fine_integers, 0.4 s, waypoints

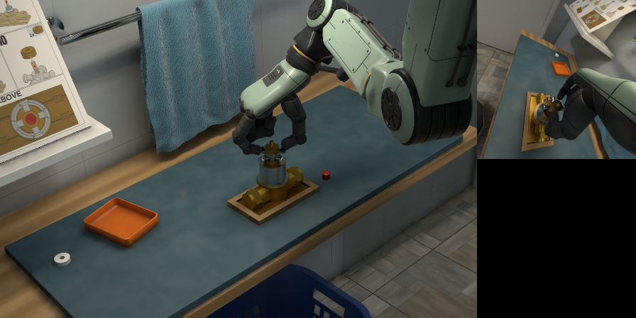R 449 -201 120, -1 0 -100, 73 68 0, 21, tips 23 28 129, 23 83 131, 8 52 84, -13 50 73. Camera -98 792 814, 45 -72 -53, -87 -50 -6
44885,-20144,11955,-12496,-28747,33,2063,2250,2779,12915,2281,8320,13089,816,5186,8435,-1335,5011,7284

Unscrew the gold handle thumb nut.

44766,-20329,11926,-20447,-23795,52,1966,2173,2935,12913,2278,8398,13081,816,5286,8935,-1329,4817,7954
